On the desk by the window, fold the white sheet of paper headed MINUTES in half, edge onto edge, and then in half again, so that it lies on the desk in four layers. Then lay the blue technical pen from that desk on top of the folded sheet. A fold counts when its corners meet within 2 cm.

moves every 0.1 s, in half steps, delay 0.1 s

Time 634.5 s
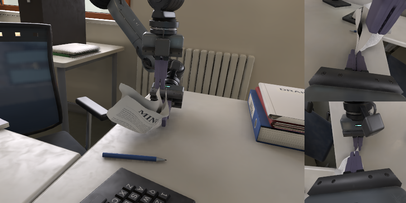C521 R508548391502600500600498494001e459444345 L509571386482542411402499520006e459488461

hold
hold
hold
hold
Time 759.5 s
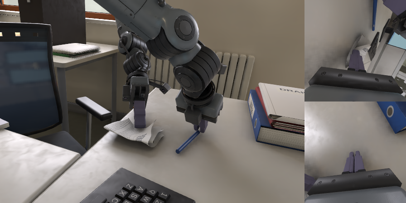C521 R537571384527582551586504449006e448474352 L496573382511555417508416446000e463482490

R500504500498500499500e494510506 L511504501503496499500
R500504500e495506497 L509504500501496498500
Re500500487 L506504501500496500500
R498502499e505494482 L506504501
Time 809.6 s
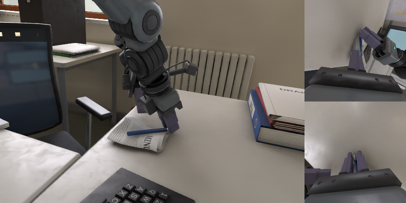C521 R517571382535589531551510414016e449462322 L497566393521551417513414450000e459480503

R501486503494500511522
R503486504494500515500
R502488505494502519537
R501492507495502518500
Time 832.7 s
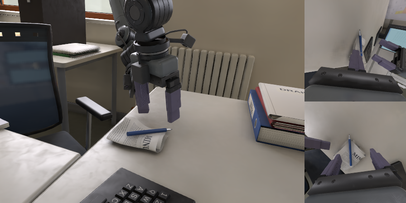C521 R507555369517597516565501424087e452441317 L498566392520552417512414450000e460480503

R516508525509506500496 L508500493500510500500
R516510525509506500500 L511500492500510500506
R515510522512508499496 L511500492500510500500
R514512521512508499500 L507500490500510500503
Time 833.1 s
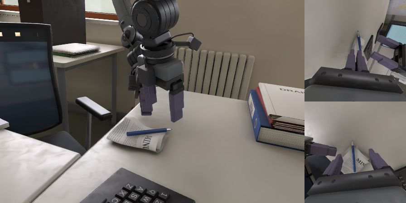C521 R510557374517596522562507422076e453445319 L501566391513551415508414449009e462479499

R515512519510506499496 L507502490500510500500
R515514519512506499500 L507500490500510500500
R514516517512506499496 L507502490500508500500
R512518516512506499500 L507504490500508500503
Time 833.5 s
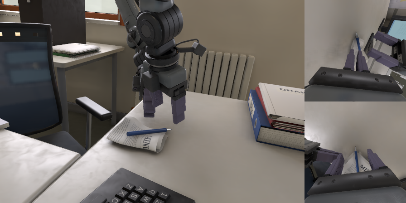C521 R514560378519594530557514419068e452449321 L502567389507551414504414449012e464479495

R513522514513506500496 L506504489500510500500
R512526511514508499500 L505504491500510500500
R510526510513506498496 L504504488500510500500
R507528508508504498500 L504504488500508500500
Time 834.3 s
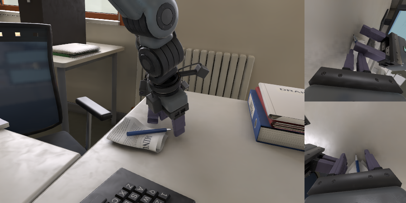C521 R517571383523588541552524418052e450461324 L504569384496551414498414449014e467479485

R500512500499500497496 L499496493500504500503
L499492493498502499500
R501508498498502499496 L500492496
hold
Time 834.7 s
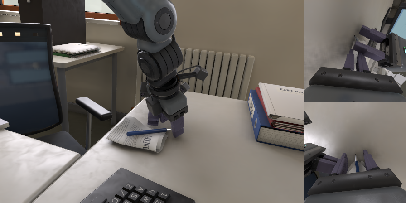C521 R517571383523588542553525419045e449462324 L504570384494552415497415448013e467479483

R501508498498500499496
hold
R502508496496502498496
hold
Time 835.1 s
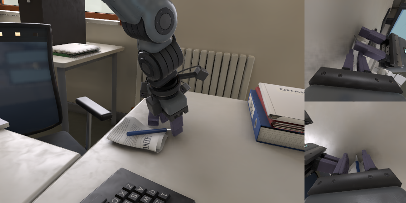C521 R517571383523588543553526419039e449463325 L505570384494552415498415448016e467479483

R502508496496500498496
hold
R503508495496502498496 L497490496
hold
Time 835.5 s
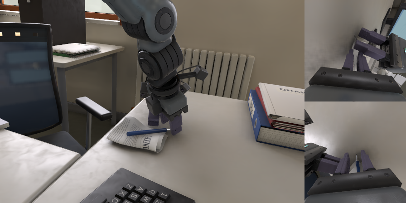C521 R517571383523588542553525419033e449462325 L505570384494552415498415448016e467479482

R503508495496500498496
hold
R500506500498500499496
hold
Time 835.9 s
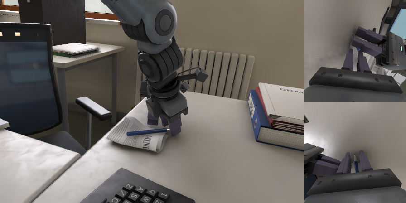C521 R517573382523588541553524418025e449463325 L504569383494551414497414449017e467479483

R500498500500500500496
R500498500
R500498500501500498497
hold
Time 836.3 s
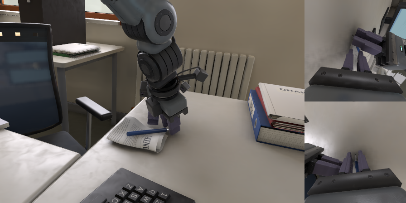C521 R517572383523588541553524418018e449463325 L504569383494551414497414449017e467479483

hold
hold
hold
R500502500500500500496
hold
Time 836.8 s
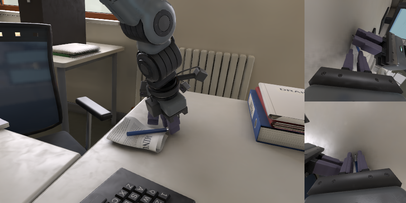C521 R517572383524588541553524419014e449463325 L504569383494551414497414449017e467479483

R500500500500500500496
hold
R500500500500500500497
R500500500
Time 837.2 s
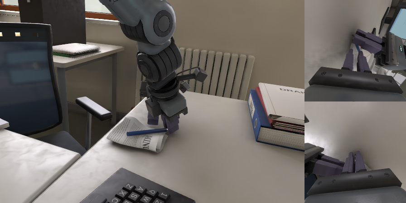C521 R517572383524588541553524418007e449463325 L504569383494551414497414449017e467479483

hold
hold
L501502498
L500502496
L498504492
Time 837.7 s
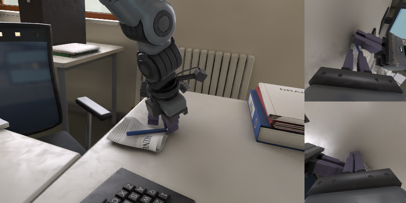C521 R517572383524588541553524419007e449463325 L504569383494551414497414449017e467479483

L498506492
L498508492
L498510495
L499510497
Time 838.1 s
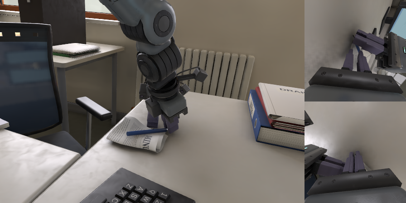C521 R517572383524588541553524419007e449463325 L504571381494551414497414449017e467480481

L500506500
L499504502
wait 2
L500504500
R499500497
R500500496 L499504497
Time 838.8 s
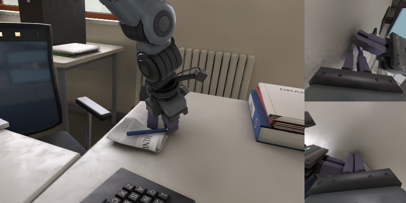C521 R517572383524588541553524419007e449463325 L504571381494551414497414449016e466481480

R500500496 L500504496
R500500496 L500504496
R501500494 L500504496
L500504496
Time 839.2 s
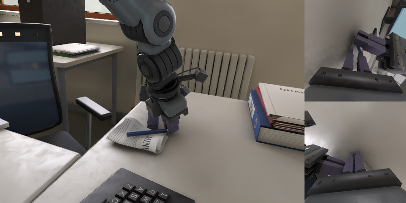C521 R517573382524588541553524419007e449463324 L504571380494551414497414449016e466481479

hold
hold
L498504499
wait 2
R499498497501502503500
R497498496503502504500
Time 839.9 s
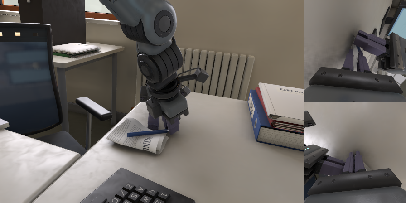C521 R517572381524588541553524419007e449463324 L504571380494551414497414449016e466481478

R498498495507502504500
R497498494511502506500
R496498491512502507500
R495498493514502508500
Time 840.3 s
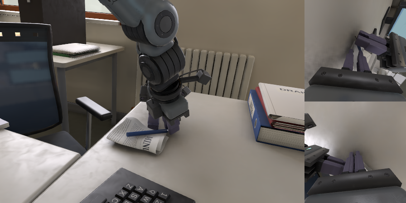C521 R517572380522587545550530419007e448463323 L504571380494551414497414449016e466481478

R495500493514502508500
R495498493514504508500
R495498493514504508500
R495500493512502507500
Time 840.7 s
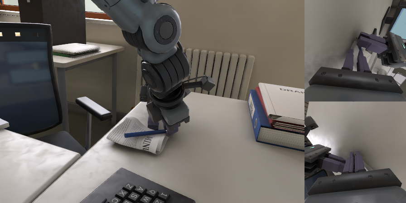C521 R516571379518582554547541422007e447465322 L504571380494551414497414449016e466481478

R496502495511502506500
R496500498509502505500
hold
hold
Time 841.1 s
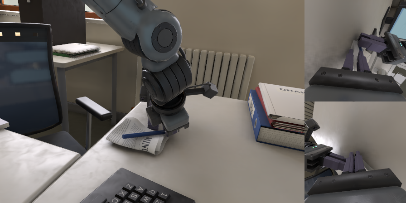C521 R515571378515578560543549425007e446467322 L504571380494551414497414449016e466481478

hold
R500502500499500502500
R500504500
R500504500498498504500
R498506499
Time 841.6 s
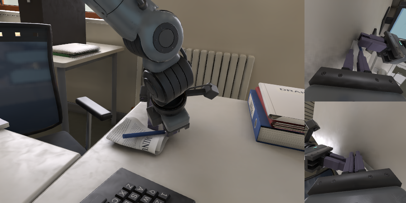C521 R516572378515579560543550425007e446468322 L504571380494551414497414449016e466481478

R501504503499498502500
R499504502499498502500
hold
hold
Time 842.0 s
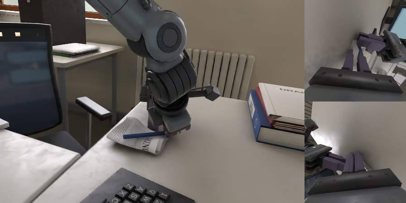C521 R516572378512579560543550425007e447468325 L504571380494551414497414449016e466481478

hold
R499504502
R498504504
hold
R497504505
R496502507
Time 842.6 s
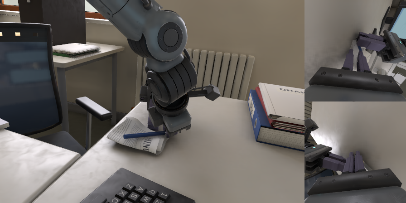C521 R516572378512579560543550425007e447468325 L504571380494551414497414449016e466481478

hold
R498504504
hold
hold
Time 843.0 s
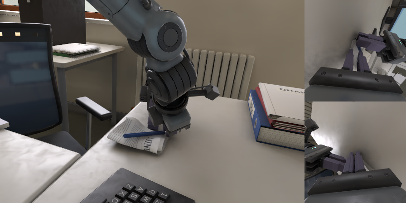C521 R516572379512579559543550425007e447468326 L504571380494551414497414449016e466481478

R496504503
R497504505
R496502507
R496502507498500499500
R498502504495500497500
R499500502489500494500
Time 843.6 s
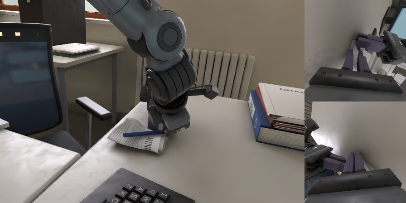C521 R516572379512580559543549424007e447468325 L504571380494551414497414449016e466481478

R498500499482500490500
R498500499477500488500
R498498499479498489500
R500498500487498491500
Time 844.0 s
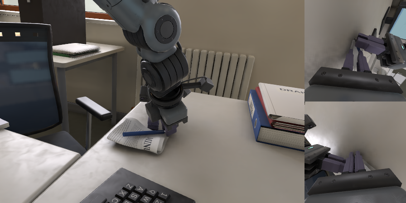C521 R515573379518586549546537419007e448465323 L504571380494551414497414449016e466481478

R500500500494500494500
hold
hold
hold
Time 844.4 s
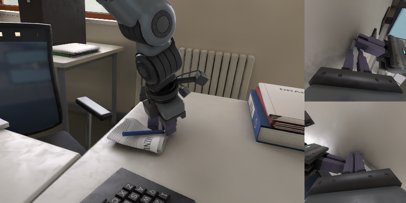C521 R515572380521588543548529417007e448463322 L504571380494551414497414449016e466481478

R500500500498500499500
R502500501496498498500
R503500504496496495500
R503500504495496493500
R501500503494498494500
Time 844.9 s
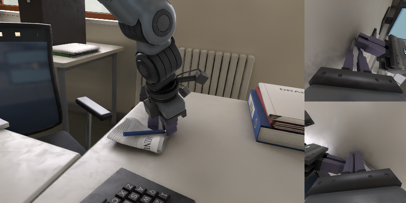C521 R516572380523588542550526417007e448463322 L504571380494551414497414449016e466481478

R500500500496498495500
hold
hold
hold
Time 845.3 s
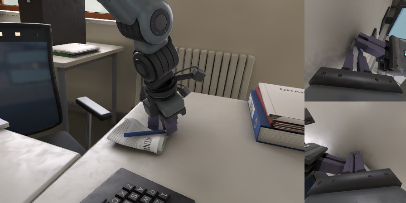C521 R516572380525588539552522417007e449462322 L504571380494551414497414449016e466481478

L499500502
L500494504
L501490507
L501486512500498500500
L499488515500494500500
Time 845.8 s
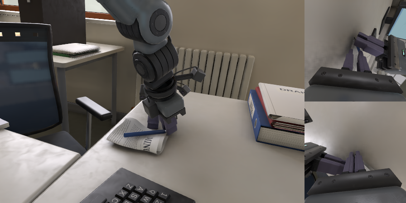C521 R516572380525588539552522417007e449462322 L504570381494551414497414449017e467480480

L497492519500492500500
L494492519500490500500
L493492517500490500500e497492535
L493492517500488500500e496494532
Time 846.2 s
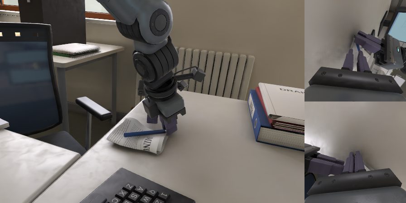C521 R516572380525588540552522418007e449462322 L504568384499551414500414449017e466479487

L493492517500486500500e493498535
L489496517500486500500
L490496515500488500500
R500500500 L491494513500488500500
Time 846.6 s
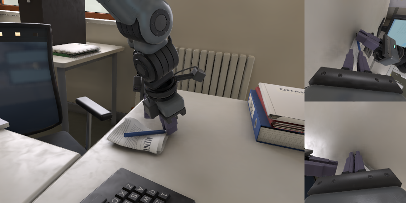C521 R516572380525588540552522418007e449462322 L502566388508551415505414449017e465478495

L490494510500486500500
L487496511500486500500
L487498511500488500500
L492498507498490499500
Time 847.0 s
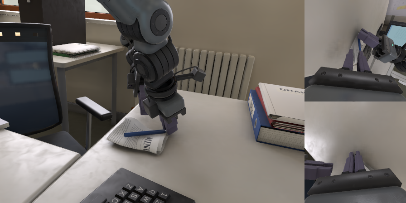C521 R516572380525588540552522418007e449462322 L499565391516552416510414449017e462479501

L494498503500494500500
L496498503500496500500
L500498500
hold
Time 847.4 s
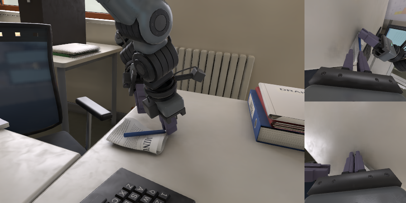C521 R516572380525588540552522418007e449462322 L498565392521551417513414450017e460479503

hold
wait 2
R500500500495500497500
R500500500491500495509
R500500500493500496500
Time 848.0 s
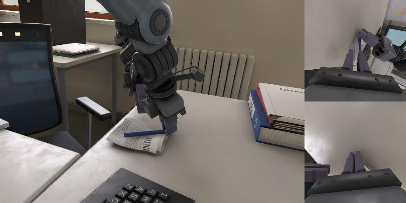C521 R516572380526589538552520417007e449462322 L498565392521551417513414450017e460479503

R499500502
hold
R500500500
hold
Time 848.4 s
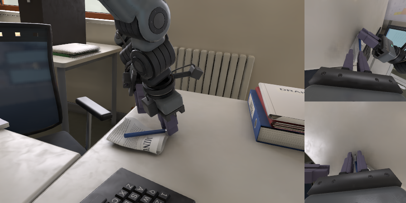C521 R516572380527589535552517417016e449462322 L498565392521551417513414450017e460479503

hold
R500496500
R502494501498500499503
R502490501498502499500
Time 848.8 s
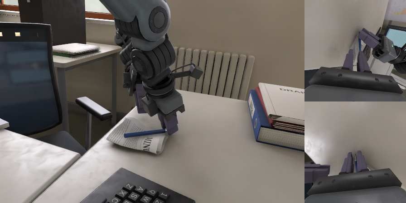C521 R516572380527589535552517417016e449461322 L498565392521551417513414450017e460479503

R501488503498502499509
R504486502495502502500
R505488503493502505516
R505490507493502508500
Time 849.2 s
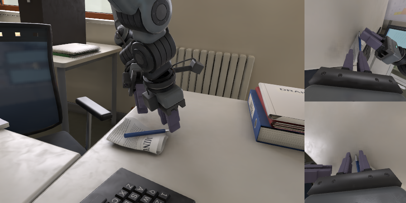C521 R516569380527591532551514415032e450459322 L498565392521551417513414450017e460479503

R502494508493502510510
R502494505493502510500
R503494504495502509510
R503496504496502507500
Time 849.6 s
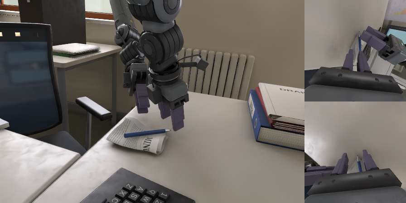C521 R517568382522594527549514414053e452458328 L498565392521551417513414450017e460479503

R503498504496500507506
R501500503496500507500
R501500503
hold
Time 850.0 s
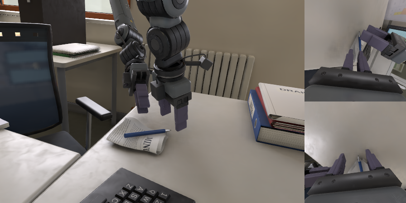C521 R518567383517595525548514413062e454457332 L498565392521551417513414450017e460479503

hold
R499500502
hold
hold
